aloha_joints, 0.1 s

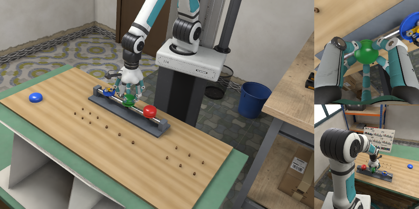R joints 17 14 127 0 39 171, 453 -118 103, 0 0 -100, -99 13 0, 48, tips 0 -32 146, 31 -10 146, 18 26 146, -20 26 147, -31 -10 146. Torso joints 602. Base. Camera 1397 268 812, -78 -21 -58, -34 93 12
[0.295, 0.241, 2.213, 0.003, 0.683, 2.977, 0.30, 0.000, -0.032, 0.146, 0.031, -0.010, 0.146, 0.018, 0.026, 0.146, -0.020, 0.026, 0.147, -0.031, -0.010, 0.146, 0.602, 0.000, 0.000, 0.000]

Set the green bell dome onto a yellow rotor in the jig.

[0.296, 0.248, 2.205, 0.005, 0.693, 2.958, 0.22, 0.000, -0.033, 0.146, 0.030, -0.010, 0.146, 0.018, 0.025, 0.146, -0.020, 0.025, 0.147, -0.030, -0.010, 0.146, 0.602, 0.000, 0.000, 0.000]
